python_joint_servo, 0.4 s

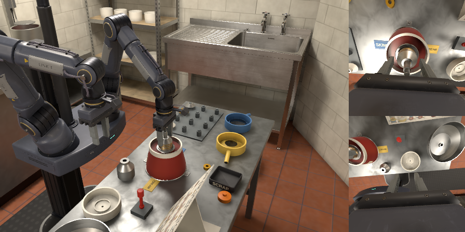R joints 2 6 14 100 -21 79 16, 402 -229 316, 0 0 -100, 1 -100 0, 40. L joints -48 44 -36 97 6 52 15, 470 62 157, 0 0 -100, 0 -100 0, 70. Torso joints 494. Base. Camera 977 -809 839, -41 77 -50, 88 47 -1
right.servo_j([0.043, 0.098, 0.249, 1.752, -0.373, 1.371, 0.287])
right.gripper.move(0.040)
left.servo_j([-0.830, 0.759, -0.628, 1.691, 0.104, 0.903, 0.257])
left.gripper.move(0.070)
torso.move(0.494)
base.move(0.000, 0.000, 0.000)

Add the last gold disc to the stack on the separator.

right.servo_j([0.042, 0.098, 0.250, 1.752, -0.373, 1.371, 0.288])
left.servo_j([-0.880, 0.580, -0.686, 1.676, 0.017, 1.078, 0.259])
